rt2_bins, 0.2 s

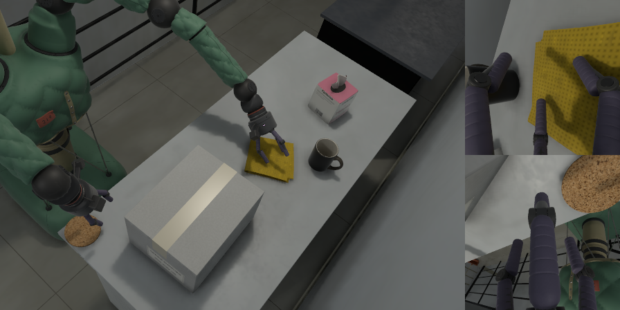R 602 -169 109, 4 31 -95, -13 -94 -31, 67. L 848 374 49, 82 -14 -55, -42 -80 -42, 79. Camera 1076 -389 1124, -26 50 -83, 77 63 14

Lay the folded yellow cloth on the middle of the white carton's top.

0 128 128 128 128 128 128 89 123 128 128 127 129 125 57
